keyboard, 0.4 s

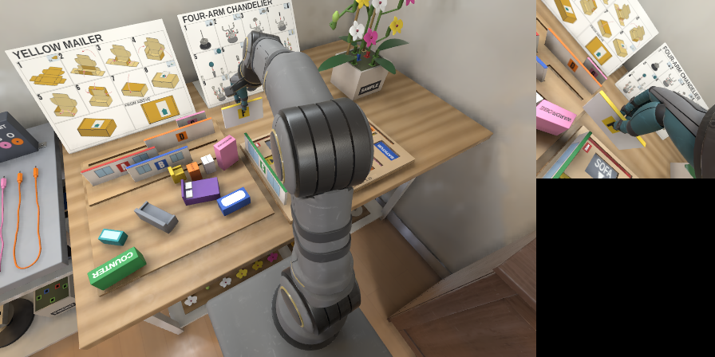R -68 436 573, 3 100 2, -50 0 87, 4, tips 14 32 105, 18 49 105, 3 48 106. Base. Camera 612, 0 80 60, 100 0 0

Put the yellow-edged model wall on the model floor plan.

> d92 w7 i1 q1 l1 x4
